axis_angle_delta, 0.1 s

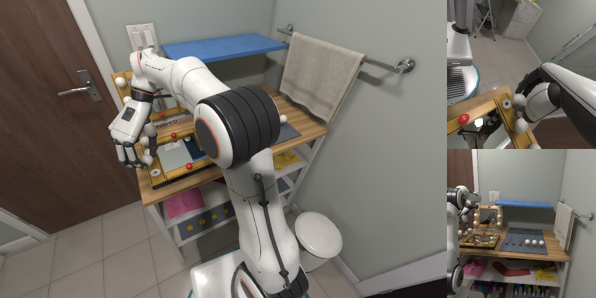R 500 237 123, 0 0 -100, -67 74 0, 30, tips 22 40 176, 34 91 177, 9 93 178, -14 61 80, -31 59 72. Base. Head -20 45. Camera 18 130 584, 67 -24 -71, -34 -94 0

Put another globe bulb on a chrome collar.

position: -0.1 0.2 -0.3; rotation: -0.10 0.11 0.99 1.0; gripper: 1.5; thumb: 0.0 1.4 -0.4; index: -0.1 -0.6 -0.2; middle: 0.0 -0.8 -0.3; ring: 0.0 0.0 0.0; little: 0.1 0.0 0.0
base: 0.0 0.0 0.0
head: 0.1 0.0
